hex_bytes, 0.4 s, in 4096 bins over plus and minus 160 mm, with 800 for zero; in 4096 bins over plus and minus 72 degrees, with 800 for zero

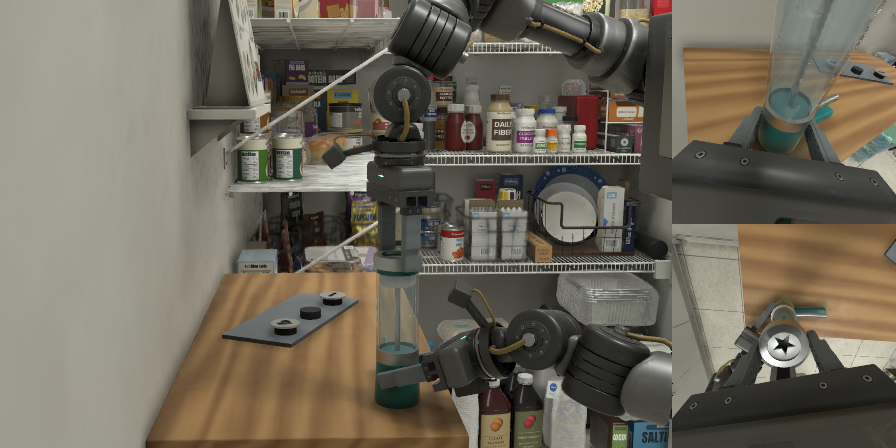R 80 217 1018, 0 100 1, -33 0 94, 63. L 84 374 1015, -78 37 50, 54 0 84, 58. Camera 415, 0 17 99, 100 0 0

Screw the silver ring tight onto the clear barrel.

803800802802800CD284D800800800800800800904
